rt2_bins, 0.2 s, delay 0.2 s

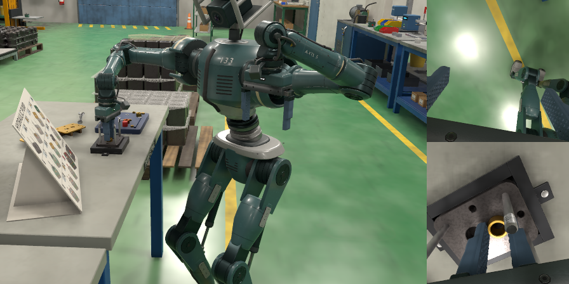R 352 -316 50, -1 1 -100, 86 51 0, 23. L 351 438 294, 0 1 -100, 12 -99 -1, 110. Base. Camera 1214 1166 623, -65 -69 -33, -73 68 3

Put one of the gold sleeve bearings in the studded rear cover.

0 128 128 127 128 128 128 255 128 128 128 128 128 128 0 128 128 128
